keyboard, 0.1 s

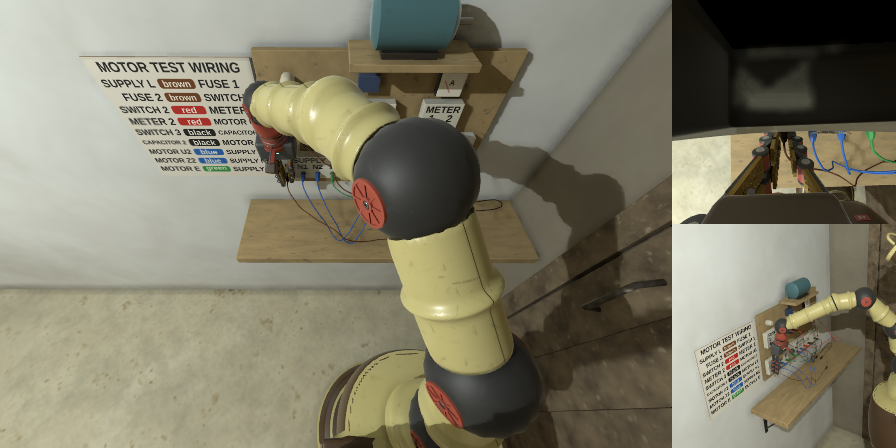R -144 559 580, 0 97 25, 100 0 0, 12. Base. Camera 742, 0 81 59, 100 0 0

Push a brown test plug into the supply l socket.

> w1 z15
